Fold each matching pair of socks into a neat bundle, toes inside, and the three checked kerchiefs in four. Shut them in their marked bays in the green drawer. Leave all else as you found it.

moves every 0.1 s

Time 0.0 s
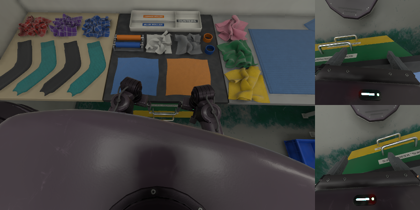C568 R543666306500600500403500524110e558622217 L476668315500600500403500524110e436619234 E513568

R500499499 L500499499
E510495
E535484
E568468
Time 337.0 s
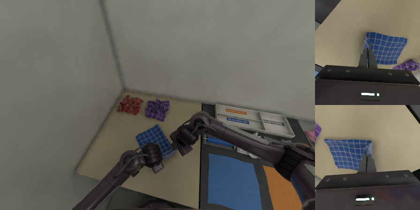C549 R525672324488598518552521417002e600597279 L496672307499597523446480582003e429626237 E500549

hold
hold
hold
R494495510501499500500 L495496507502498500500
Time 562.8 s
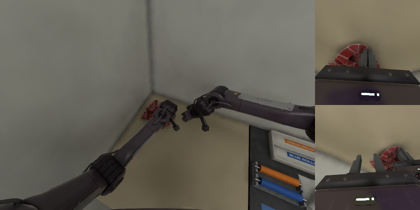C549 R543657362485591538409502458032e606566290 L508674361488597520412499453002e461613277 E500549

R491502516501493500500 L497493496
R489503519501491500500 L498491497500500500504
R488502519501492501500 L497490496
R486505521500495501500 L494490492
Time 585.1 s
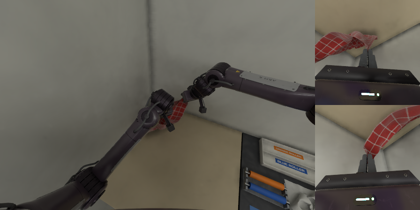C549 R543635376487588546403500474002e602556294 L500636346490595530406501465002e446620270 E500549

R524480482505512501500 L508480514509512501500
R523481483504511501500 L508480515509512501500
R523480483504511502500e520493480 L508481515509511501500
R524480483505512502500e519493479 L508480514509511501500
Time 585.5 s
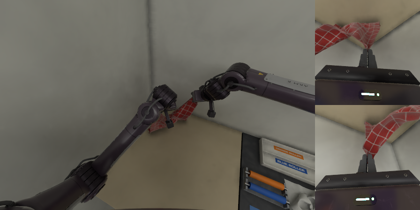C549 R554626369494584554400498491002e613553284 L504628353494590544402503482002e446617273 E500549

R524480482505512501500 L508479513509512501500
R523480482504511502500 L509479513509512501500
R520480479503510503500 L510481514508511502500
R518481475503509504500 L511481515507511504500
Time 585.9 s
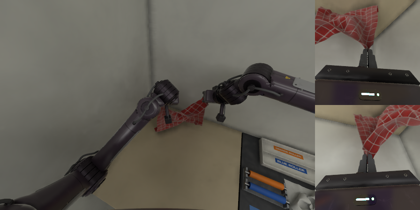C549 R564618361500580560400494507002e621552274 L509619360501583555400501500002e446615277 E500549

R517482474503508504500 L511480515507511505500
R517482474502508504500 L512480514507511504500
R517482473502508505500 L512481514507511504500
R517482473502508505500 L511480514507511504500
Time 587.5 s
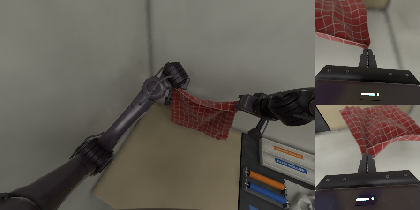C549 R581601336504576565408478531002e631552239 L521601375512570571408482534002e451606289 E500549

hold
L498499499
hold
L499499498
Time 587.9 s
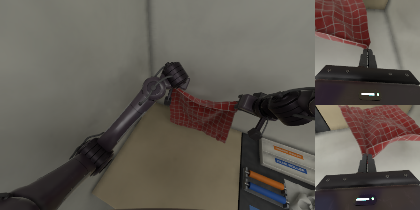C549 R581601336504576565408478531002e631552239 L521601375512570571408482534002e451606288 E500549

hold
hold
hold
R499499499
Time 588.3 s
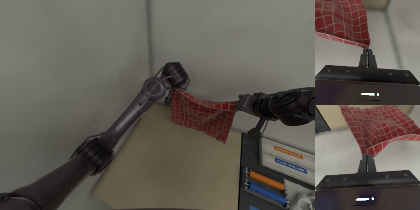C549 R581601336504576565408478531002e631552239 L521601375512570571408482534002e451606289 E500549

hold
hold
hold
hold
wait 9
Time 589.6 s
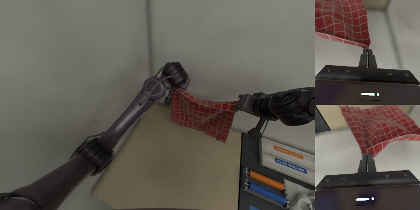C549 R581601336504576565408478531002e631552239 L521601375512570571408482534002e451606289 E500549

B497500498
B487503490
B471506479
B458509470
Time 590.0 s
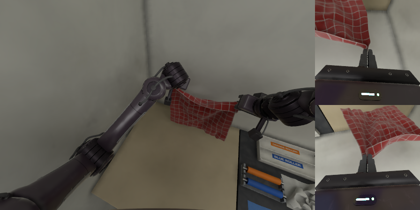C550 R581602334504576564408478532002e631552235 L521602373512570570408482534002e450605285 E500549

B453510466
B457509468
B468506477
B485503489
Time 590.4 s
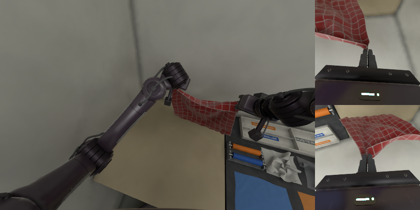C548 R581600337504575566408477531002e631552244 L521600376512569572408481534002e450606293 E500549

B496501492
B497501484
B493502471
B487503458
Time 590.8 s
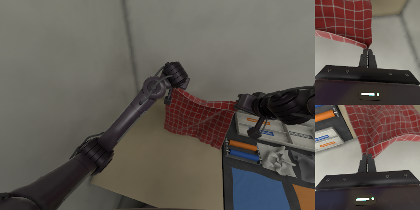C550 R581602335504577564408478532002e632551236 L522603374512571570408482534002e451605285 E500549

B482503447
B479504438
B478505431
B477506427
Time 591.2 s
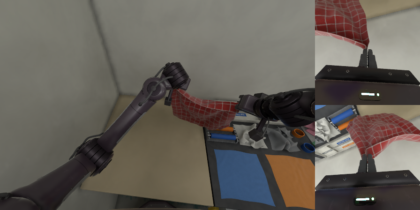C549 R581601336504575565408477531002e631552240 L521601375512569571408481534002e450606290 E500549

B477506426
B478506427
B479505430
B480504436
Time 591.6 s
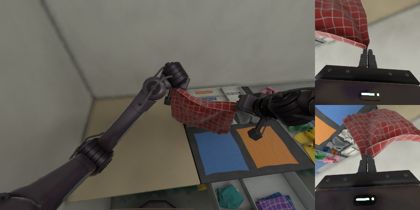C549 R581601336504576565408478531002e631552239 L521601374512570571408482534002e451606288 E500549

B482503444
B486503454
B490502467
B494501480
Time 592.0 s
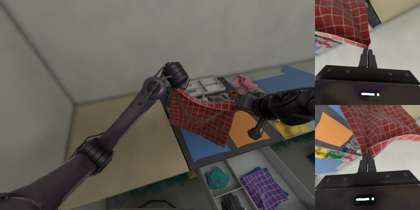C549 R581601336504576565408477531002e631552241 L521601375512570571408481534002e450606290 E500549

hold
hold
hold
hold
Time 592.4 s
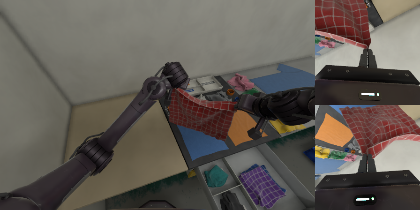C549 R581601336504576565408478531002e631552239 L521601375512570571408482534002e451606288 E500549

hold
hold
hold
hold
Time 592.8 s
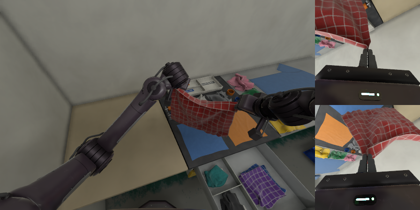C549 R581601336504576565408478531002e631552239 L521601375512570571408482534002e451606289 E500549

hold
hold
hold
hold
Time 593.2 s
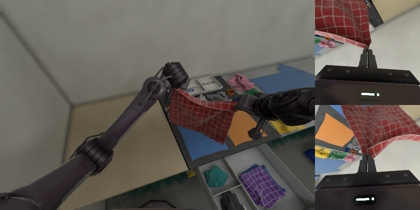C549 R581601336504576565408478531002e631552239 L521601375512570571408482534002e451606288 E500549

hold
hold
hold
hold
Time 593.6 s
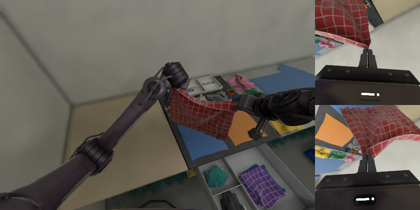C549 R581601336504576565408478531002e631552239 L521601375512570571408482534002e451606289 E500549

hold
hold
L499499498
hold
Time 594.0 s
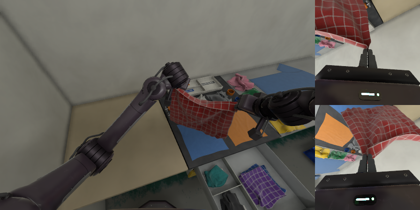C549 R581601336504576565408478531002e631552239 L521601375512570571408482534002e451606289 E500549

hold
hold
hold
hold
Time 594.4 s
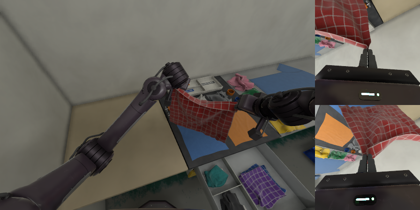C549 R581601336504576565408478531002e631552239 L522601374512570571408482534002e451606289 E500549

hold
hold
hold
hold
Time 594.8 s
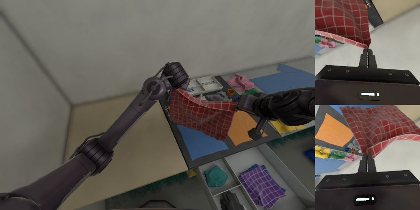C549 R581601336504576565408478531002e631552239 L521601374512570571408482534002e451606289 E500549

hold
hold
hold
hold
hold
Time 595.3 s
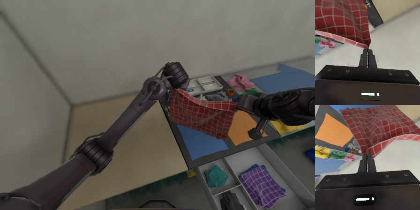C549 R581601336504576565408478531002e631552239 L521601374512570571408482534002e451606289 E500549

hold
hold
hold
hold
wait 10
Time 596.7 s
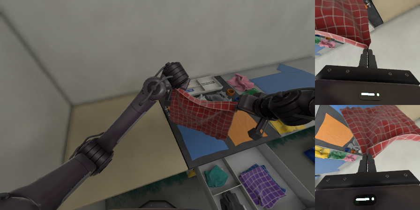C549 R581601336504576565408478531002e631552239 L521601374512570571408482534002e451606289 E500549

R484499505504498501500 L484499506501498499500
R469499511507496502500 L469499513502497499500
R462500514508495502500 L462500515502496499500
R463499515508495502500 L461501515502496499500
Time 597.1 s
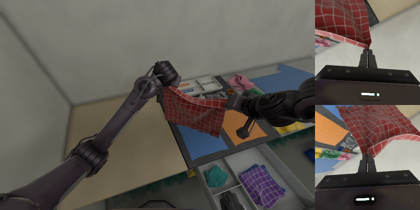C549 R571601340499570571407473525002e630552246 L511601379510568572406482530002e445607288 E500549

R464499513508496503500 L463500515503496499500
R465499512509496503500 L465499514503496499500
R466499512509495503500 L465499514502496499500
R465499513508495503500 L464499514502495499500
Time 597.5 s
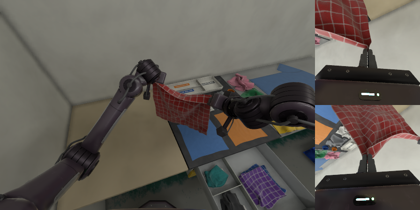C549 R556602347491561579407467515002e629553255 L496601386507566575404483524002e439608286 E500549

R464499513508495502500e491504525 L464500515503495499500
R464500512508495502500e492503524 L463501513502496499500
R463500501508497501500 L462501502502497501500
R463500488507499499500 L462501490502498503500
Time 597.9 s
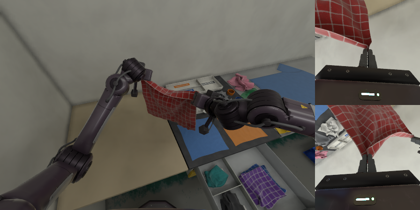C549 R541602351485551585407464505002e625554265 L480602391502563577403482517002e433609283 E500549

R462500482506501498500 L462500484501499504500
R462501482506501498500 L462500484501499504500
R462501483506500498500 L462502486501498504500
R463501484506500498500 L461503486501498504500
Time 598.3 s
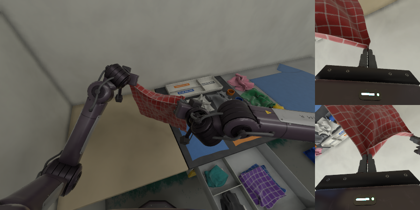C549 R525603344487544589406466502002e615561281 L464603385497561579404476515002e426614275 E500549

R463501484506501498500 L462502486500499504500
R463501483506501498500e465528525 L463501485500499504500
R463500483507501498500e461515527 L463501485501498505500
R464500482506501499500e461514523 L464501484502499504500
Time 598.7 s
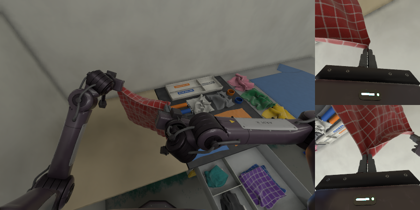C549 R509604338489536593405469501002e600574292 L447604379491560579406470513002e421617266 E500549

R470501479498501502500 L470502481503501501500
R477502475491501507500 L477502477504503499500e506512471
R483502473488502509500 L482500475505504498500e511512470
R484500473488502509500 L483500474505504498500e518511472
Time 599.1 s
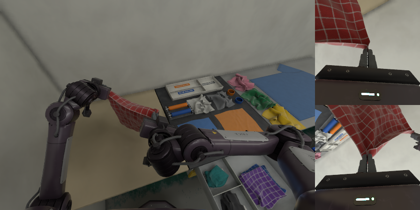C549 R498605328488544589408462507002e591592289 L436605370495556583406470515002e425623253 E500549

R483501475488502509500 L482501475505504498500
R481501475488502509500 L480502476505504498500
R481502475488502509500 L479502476505503497500
R481502474488502509500 L480502475505504497500
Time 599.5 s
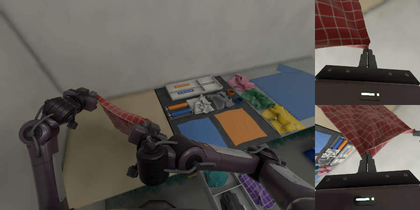C549 R489606317484559579414452518002e580608281 L427606360502549587406472518002e434627243 E500549

R481501473488503509500 L481502474505504498500
R482500474489502508500 L483501476505504498500
R489500484493501505500 L490499485
hold
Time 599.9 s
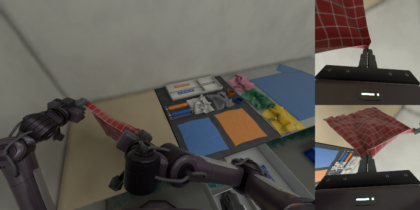C549 R482606308479568570420447528002e570615276 L420606351508543590406473521002e435627236 E500549

hold
L502500501
hold
hold
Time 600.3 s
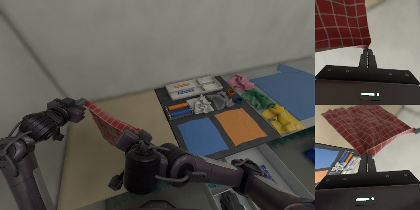C549 R482606308479568570421446529002e570615275 L420607351508543590406473521002e434627235 E500549

hold
R501499498
hold
hold
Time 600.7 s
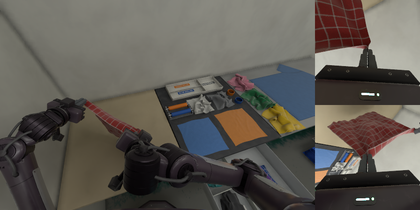C549 R482606308479568570420446529002e570615275 L420607351508543590406473521002e435627236 E500549

R502500500 L502499500
R503501500 L503498500
hold
L502499499
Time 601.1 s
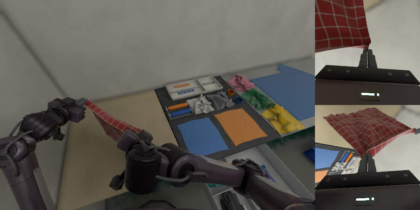C549 R483607309479568570421446529002e571615275 L421607352508543590406473521002e435627236 E500549

hold
L501499499
hold
R502499499
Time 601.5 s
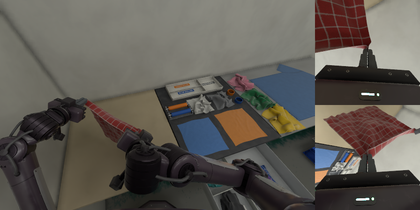C549 R483607308479568570420446529002e571615275 L421607352508543590406473521002e435627236 E500549

hold
hold
hold
hold
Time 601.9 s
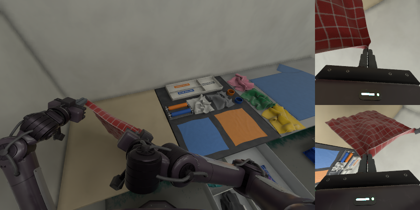C549 R483607309479568570421446529002e571615275 L421607352508543590406473521002e435627236 E500549

hold
hold
hold
hold
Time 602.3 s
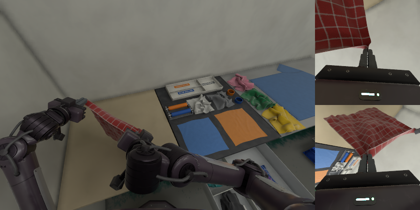C549 R483607309479568570420446529002e571615275 L421607352508543590406473521002e435627236 E500549

hold
hold
hold
hold
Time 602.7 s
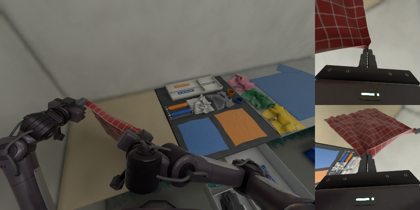C549 R483607309479568570421446529002e571615275 L421607352508543590406473521002e435627236 E500549

hold
R501507499499500498500 L502507499497500501500
R502515500499500496500 L502515500494500501500
R502519500499500495500 L502518500493500501500
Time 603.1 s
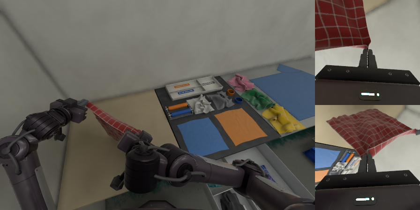C549 R483610309481570569419449529002e571615275 L421610352507547588406474522002e434627236 E500549

R503519501498500494500 L503518501492500501500
R506518506496500493500 L505518506492500500500
R509518510495500493500 L509517511493500497500
R510519512494500493500 L511517512493500496500
